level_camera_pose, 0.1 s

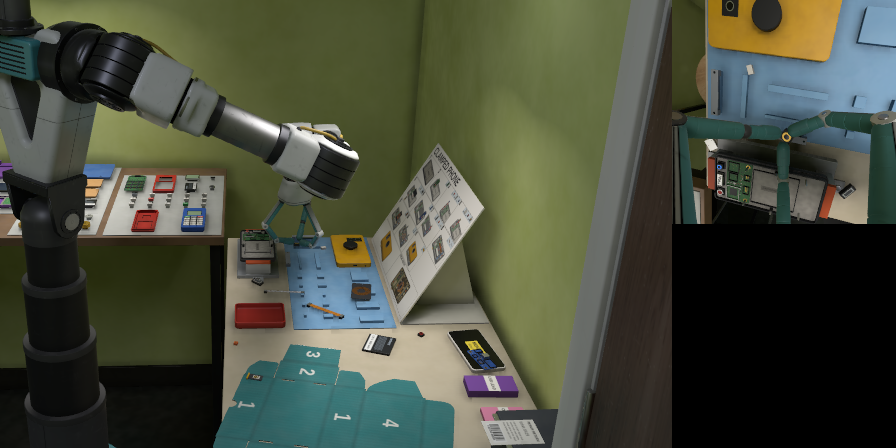R -54 847 1808, 5 99 16, -27 16 -95, 12, tips 0 -10 166, 12 5 167, -13 6 167. Base. Camera 1677, 2 39 92, 100 -4 0
R486712702505599516473516405012t500500500i500500500m500500500 B500500500

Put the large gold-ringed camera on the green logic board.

R476709710501599516491516402000i496499498m504499498
